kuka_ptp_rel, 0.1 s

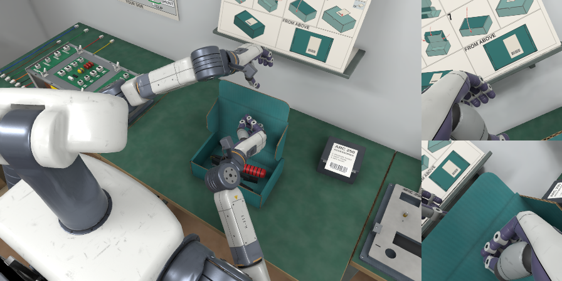R joints 15 10 -44 118 -41 -59 136, 565 -1 215, 75 65 -9, 66 -76 0, 0, tips 13 41 123, 22 48 125, 4 50 125, -13 51 122, -28 53 109. L joints 70 20 -55 103 23 -81 65, 653 4 324, 42 -25 -87, -90 -1 -43, 58, tips 15 -10 124, 21 -83 125, 4 -83 125, -12 -84 122, -27 -86 109. Torso joints 691. Base. Camera -25 -306 913, 51 39 -77, 55 -83 -5

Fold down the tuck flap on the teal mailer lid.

R: PTP_REL {A1 -0.37, A2 -0.01, A3 0.06, A4 0.09, A5 -0.26, A6 0.26, A7 0.39}
L: PTP_REL {A1 -0.66, A2 0.09, A3 -0.07, A4 2.74, A5 -0.35, A6 -2.56, A7 1.10}
L: GRIP(58.1)
